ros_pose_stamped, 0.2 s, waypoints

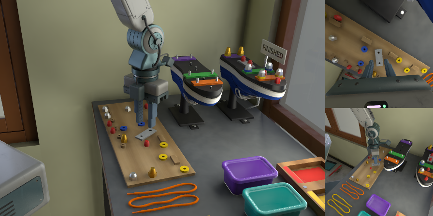R 517 -86 814, 1 0 -100, -5 -100 0, 31. Base. Camera -107 -527 1229, 76 47 -44, 54 -84 3
pose: {position: {x: 0.5173, y: -0.0865, z: 0.8136}, orientation: {x: 1.000, y: -0.027, z: 0.005, w: 0.002}}
gripper: {position: 0.0310}
base: {forward: 0.0000, left: 0.0000, turn_left: 0.000}

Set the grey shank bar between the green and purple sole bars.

pose: {position: {x: 0.5183, y: -0.0874, z: 0.8014}, orientation: {x: 0.999, y: -0.033, z: 0.005, w: 0.005}}
base: {forward: -0.0003, left: 0.0000, turn_left: 0.000}
